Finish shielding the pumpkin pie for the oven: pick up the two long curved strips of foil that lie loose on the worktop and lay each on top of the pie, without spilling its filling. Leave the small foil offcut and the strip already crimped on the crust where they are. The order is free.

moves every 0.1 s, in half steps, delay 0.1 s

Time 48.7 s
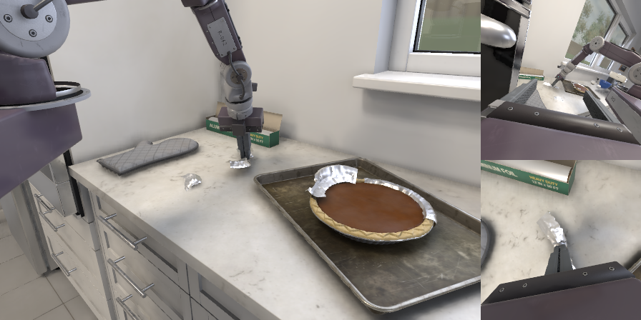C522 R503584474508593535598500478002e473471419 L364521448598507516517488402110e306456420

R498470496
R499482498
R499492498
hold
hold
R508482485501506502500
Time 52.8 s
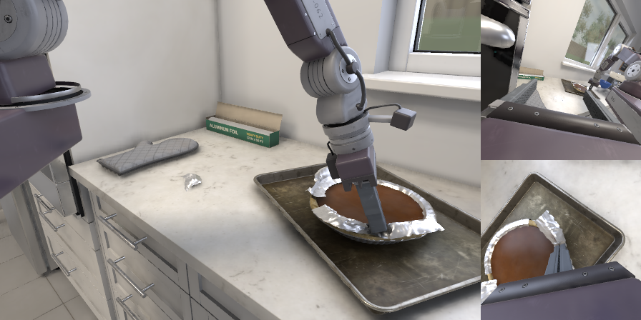C522 R558579371535593493467505406001e495464372 L364521448598507516517488402110e306456420

R497500499500500500511
hold
hold
hold
hold
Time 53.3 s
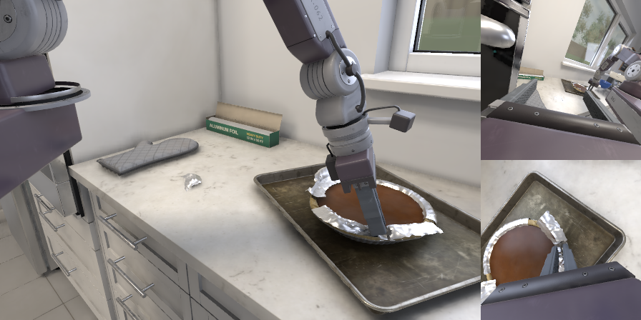C522 R557580371535593493467505406012e496465372 L364521448598507516517488402110e306456420

hold
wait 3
R497486499
R497474499
R497464499
R497456499501500497540
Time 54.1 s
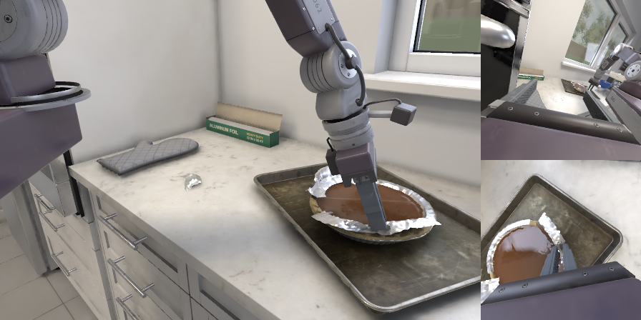C522 R557577371535593493467505406012e495463372 L364521448598507516517488402110e306456420

R493446499504500495540
R484434500506498494540
R464422501510496493540
R445418500511496492540
R438426499507496492540
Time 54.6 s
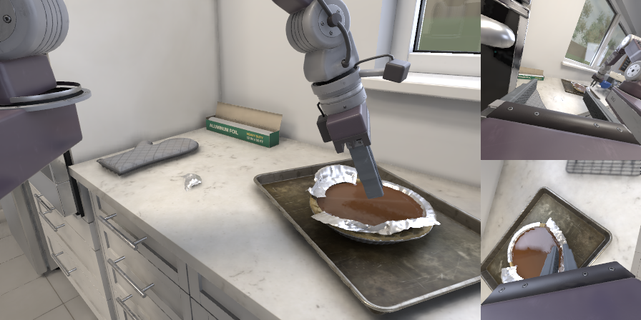C522 R551558371541591500470514406012e483445369 L364521448598507516517488402110e306456420

R443440499503496494540
R454456500502498495521
R468470499501498497500
R484484500
hold
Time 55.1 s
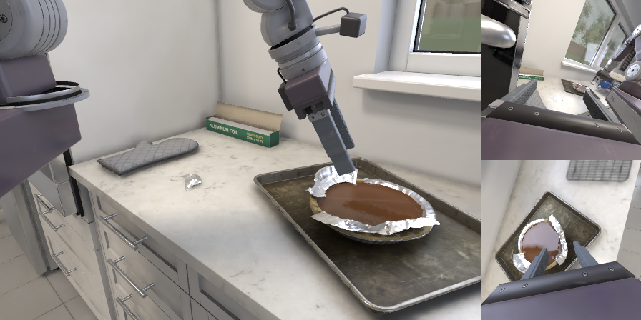C522 R541547371545589502472516405060e472435368 L364521448598507516517488402110e306456420

hold
hold
hold
hold
hold
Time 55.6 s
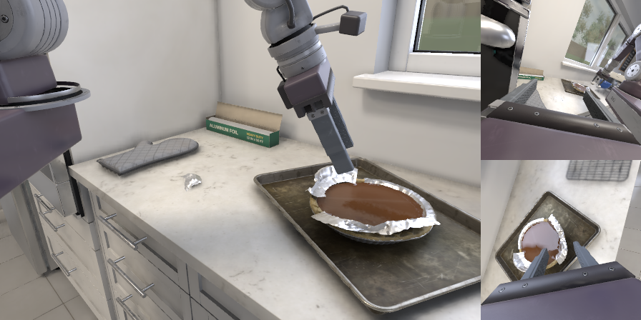C522 R541547371545589502472516405060e472435368 L364521448598507516517488402110e306456420

hold
hold
hold
hold
hold
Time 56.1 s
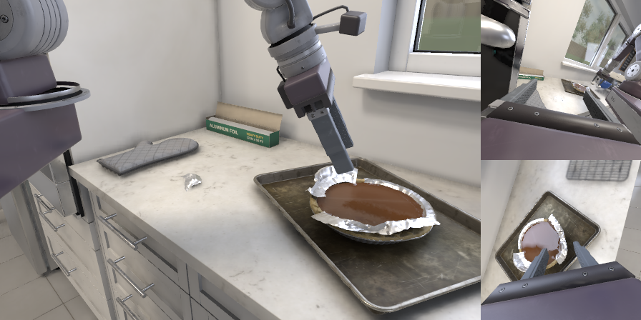C522 R541547371545589502472516405060e472435368 L364521448598507516517488402110e306456420

hold
hold
hold
hold
hold
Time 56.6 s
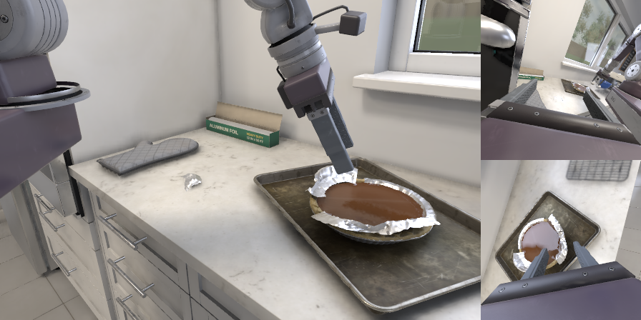C522 R541547371545589502472516405060e472435368 L364521448598507516517488402110e306456420

done
